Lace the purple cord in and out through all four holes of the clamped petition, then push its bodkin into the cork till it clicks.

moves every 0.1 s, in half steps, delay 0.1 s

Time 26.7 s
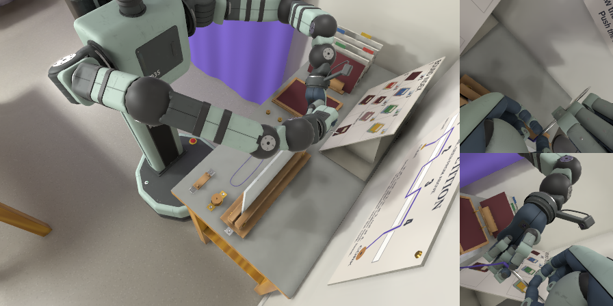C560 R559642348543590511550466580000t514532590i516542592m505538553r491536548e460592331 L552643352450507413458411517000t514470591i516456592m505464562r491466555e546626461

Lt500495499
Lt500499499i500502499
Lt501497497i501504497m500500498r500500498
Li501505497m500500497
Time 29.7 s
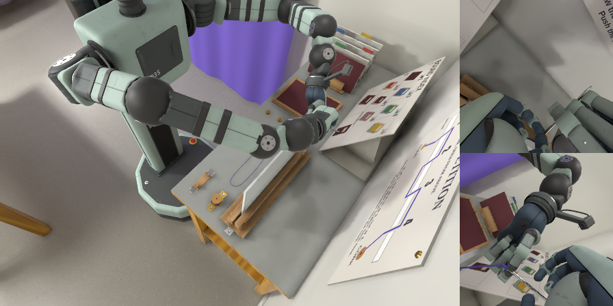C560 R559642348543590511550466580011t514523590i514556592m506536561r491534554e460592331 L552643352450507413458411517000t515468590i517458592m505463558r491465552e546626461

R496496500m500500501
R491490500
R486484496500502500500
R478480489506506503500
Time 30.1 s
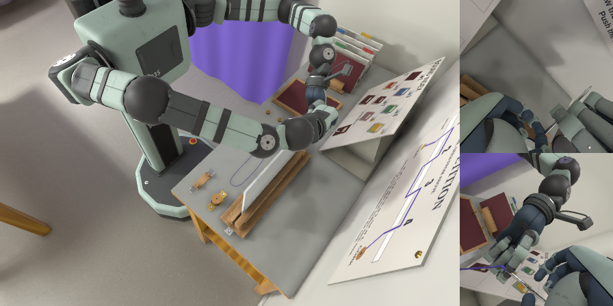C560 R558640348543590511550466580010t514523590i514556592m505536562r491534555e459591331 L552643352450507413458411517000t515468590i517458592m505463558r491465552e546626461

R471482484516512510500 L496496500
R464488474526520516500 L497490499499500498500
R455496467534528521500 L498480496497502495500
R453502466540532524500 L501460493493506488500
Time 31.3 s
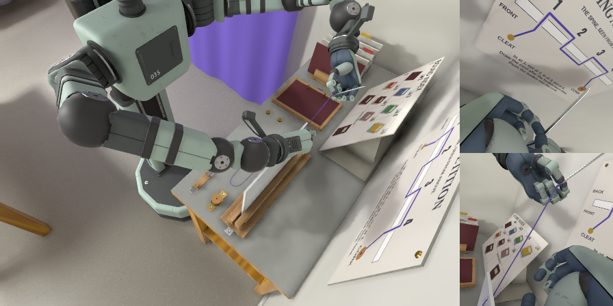C560 R539641343519578560598479496010t514523590i514556592m505536562r491534555e439585314 L555600346435510424432446550000t515468590i517458592m505463558r491465552e546609453

R478512514539538531500 L505384484478512466500
R478512514539540531500 L503384485477512465500e488446461
R480510513537540532500 L501386486477512465500e484442456
R478510514537538532500 L501386486477510465500e479440459
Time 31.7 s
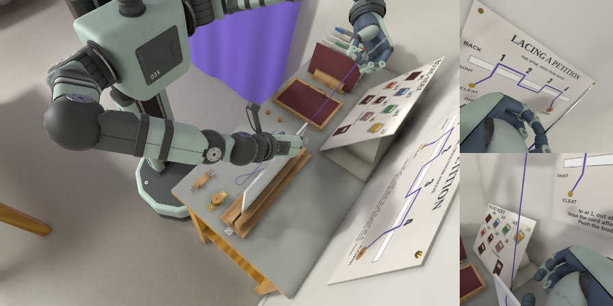C560 R535644346522563575594508466010t514523590i514556592m505536562r491534555e435584312 L556576343432515429428474564000t515468590i517458592m505463558r491465552e544596446

R478510514539538531500 L501392488476510463500
R477512517539540531500 L499422489480514461500
R475512518537540532500 L500458487482516457500
R477512517537540532500 L499508485485520454500
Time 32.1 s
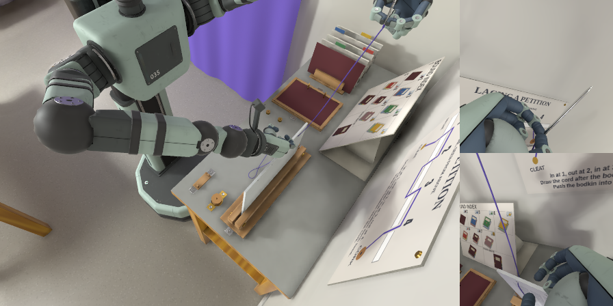C560 R531646350532546583575541448010t514523590i514556592m505536562r491534555e432584311 L557559340430524433432506573000t515468590i517458592m505463558r491465552e539585439

R477512517539540531500 L497552486488526452500
R476516519539542531500 L495586487491530448500
R477518517536542531500 L493604488493530447500
R478522514538540530500 L491610487494530446500
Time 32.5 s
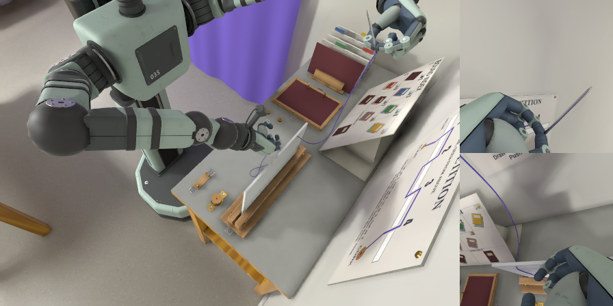C560 R527649353549532581545570445010t514523590i514556592m505536562r491534555e430585310 L557576337431546444456534583000t515468590i517458592m505463558r491465552e540590437

R485528510540540529500 L491608487493530447500
R494538501542540528500 L489608488492530446500
R505544493541538526500 L489608488492530446500
R513544486539534522500 L489608488491530448500
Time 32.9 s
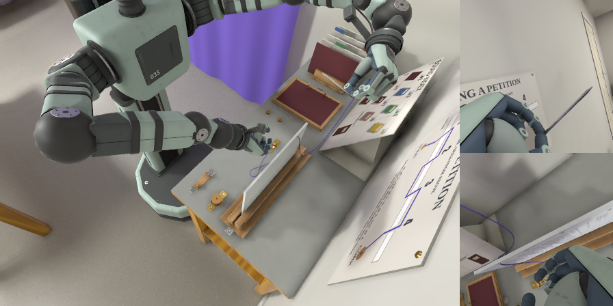C560 R526656353566521572514591461010t514523590i514556592m505536562r491534555e432590308 L556600335443569455492550586000t515468590i517458592m505463558r491465552e542596435

R515540485534528518500 L490608489491530448500
R513530486524520512500 L488610490491530448500
R509518491514514509500 L486608491491532448500
R503508496506506503500 L488610490490532447500
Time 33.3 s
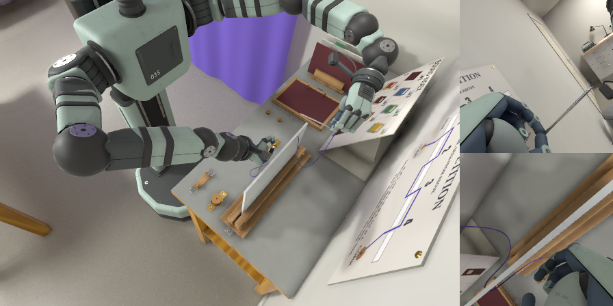C560 R530663350576515563499598478010t514523590i514556592m505536562r491534555e435597307 L555625332463584460531552580000t515468590i517458592m505463558r491465552e542600431

L491606491491532448500
L489600492491530453500
L490588494492526459500
L493566495495518469500
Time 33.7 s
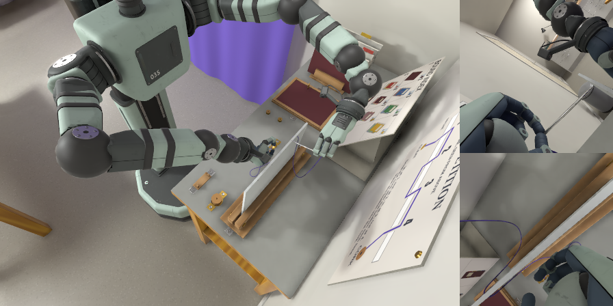C560 R530663350576515563498598479010t514523590i514556592m505536562r491534555e435598307 L554647330485590459564540566000t515468590i517458592m505463558r491465552e541604425

L495540498496512480500
L496518500499506489500
L496506502
hold
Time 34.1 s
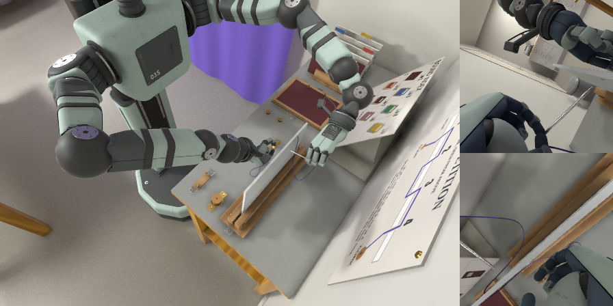C560 R530663350576515563498598479010t514523590i514556592m505536562r491534555e435597307 L554652329492591459571534561000t515468590i517458592m505463558r491465552e540605424

hold
hold
hold
R501498502 L497496504
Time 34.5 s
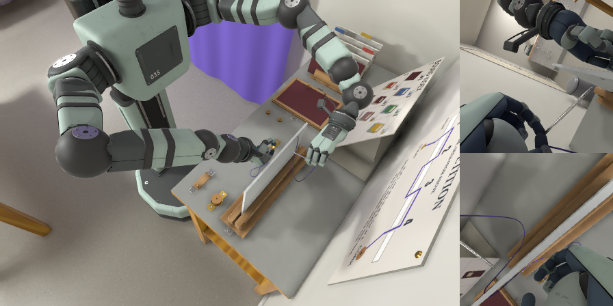C560 R530663350576515563498598479010t514523590i514556592m505536562r491534555e435597307 L554652329492591459571534562000t515468590i517458592m505463558r491465552e540605424

hold
hold
hold
hold
